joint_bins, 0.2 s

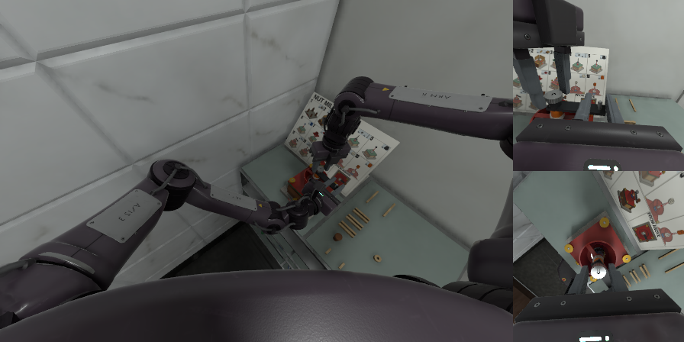R joints 102 47 -114 96 -74 7 133, 500 -255 217, 0 0 -100, 9 -100 0, 37. L joints 65 -5 -124 80 37 -33 72, 435 -299 207, 56 -81 -17, -82 -57 0, 26. Torso joints 881. Base. Camera 130 -6 741, 57 -2 -82, -4 -100 0

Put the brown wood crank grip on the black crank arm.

128 128 128 128 128 128 128 86 130 135 125 141 135 124 122 59 128 128 128 128
